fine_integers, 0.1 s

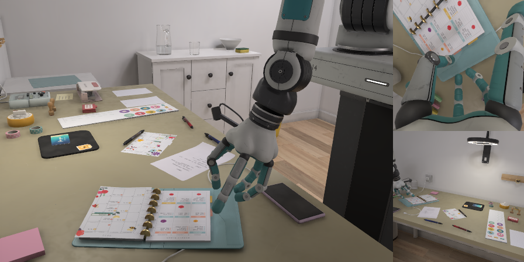R 465 82 73, 33 -16 -93, -84 40 -36, 34, tips 0 -26 147, 109 -36 132, 14 20 146, -14 20 147, -108 -35 133. Camera 774 603 418, -38 -85 -35, -91 41 1
46518,8221,7282,-15474,24650,-4667,3398,0,-2609,14682,10935,-3554,13241,1405,1991,14650,-1427,1993,14658,-10831,-3513,13330

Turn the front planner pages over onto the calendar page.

45847,8544,6604,-15383,24572,-4707,3423,0,-2511,14707,11330,-3709,12868,1430,2052,14663,-1452,2052,14671,-11037,-3619,13123
